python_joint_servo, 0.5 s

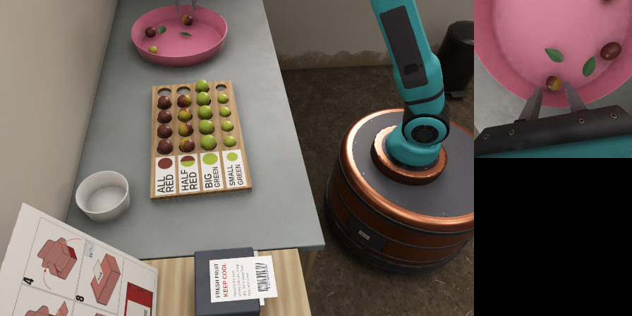R joints 21 27 72 0 81 55, 867 -307 76, 0 1 -100, 97 24 0, 44. Camera 703 901 721, -1 -64 -77, -100 1 0
arm.servo_j([0.365, 0.472, 1.261, 0.005, 1.405, 0.958])
arm.gripper.move(0.044)

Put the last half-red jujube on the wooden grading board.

arm.servo_j([0.371, 0.479, 1.257, 0.002, 1.402, 0.954])
